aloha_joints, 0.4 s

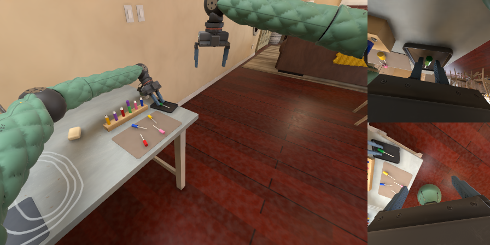R joints 109 39 -92 93 105 -99 55, 815 -174 284, 0 0 -100, 0 -100 0, 110. L joints 87 22 -93 54 129 -91 80, 951 73 22, -41 -49 -77, 77 -64 0, 28. Torso joints 502. Camera 151 -8 493, 78 -6 -62, -8 -100 0
[1.514, 0.379, -1.627, 0.940, 2.253, -1.581, 1.403, 0.25, 1.904, 0.683, -1.610, 1.626, 1.831, -1.722, 0.958, 1.00, 0.502]

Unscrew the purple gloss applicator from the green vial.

[1.525, 0.388, -1.619, 0.956, 2.249, -1.589, 1.407, 0.25, 1.904, 0.683, -1.610, 1.627, 1.831, -1.722, 0.959, 1.00, 0.502]
